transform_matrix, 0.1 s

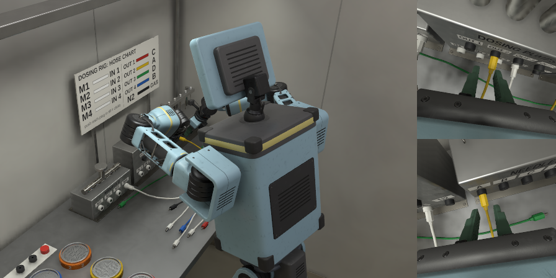R 620 -240 107, 50 11 -86, 25 -97 2, 27. L 548 4 141, 47 13 -87, 35 -93 5, 27. Base. Camera -768 1066 1218, 59 -62 -51, -70 -71 4
right matrix: 0.829 0.251 0.500 0.620 0.225 -0.968 0.114 -0.240 0.512 0.018 -0.859 0.107; gripper: 0.027
left matrix: 0.807 0.353 0.473 0.548 0.330 -0.934 0.134 0.004 0.490 0.048 -0.871 0.141; gripper: 0.027
base: 0.000 0.000 0.000

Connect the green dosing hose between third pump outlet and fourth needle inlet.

right matrix: 0.852 0.117 0.510 0.606 0.110 -0.993 0.046 -0.253 0.512 0.017 -0.859 0.127
left matrix: 0.757 0.477 0.447 0.526 0.427 -0.879 0.214 0.019 0.495 0.029 -0.868 0.148
